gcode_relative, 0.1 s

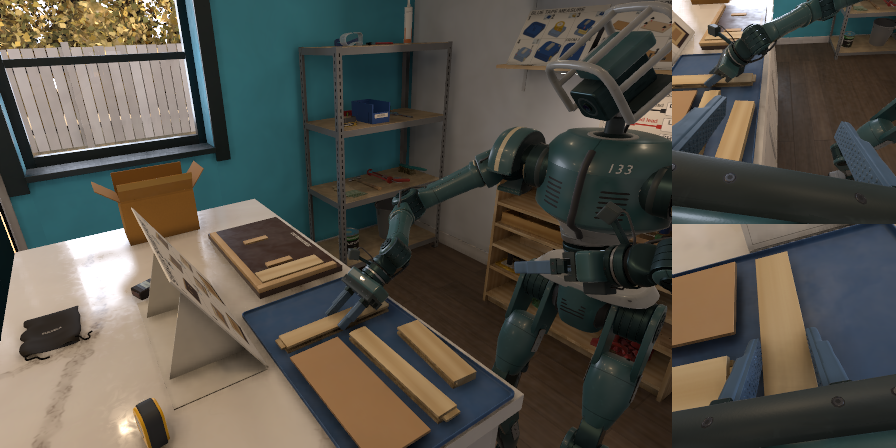R 634 -277 27, 81 -9 -58, -11 -99 0, 44. L 427 77 237, -9 -90 -43, -95 21 -24, 110. Base. Camera 1126 380 626, -55 -73 -40, -79 62 -3

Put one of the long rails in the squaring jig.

T1 G91 G1 X0.8 Y0.6 Z6.0 A0.0 B0.0 C0.0 S34.1
